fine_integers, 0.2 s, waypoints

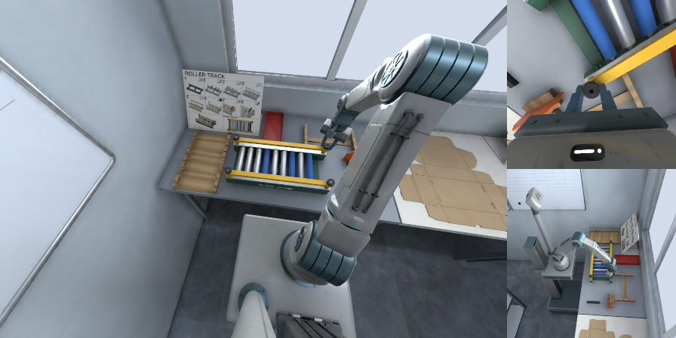R 547 -113 112, 0 0 -100, 47 88 0, 30. Base. Camera -9 160 732, 52 7 -85, 14 -99 0
54680,-11331,11217,7640,30448,-32,3004,0,0,0

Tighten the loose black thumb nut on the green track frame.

54691,-11300,11198,9099,30045,-34,0,0,0,2
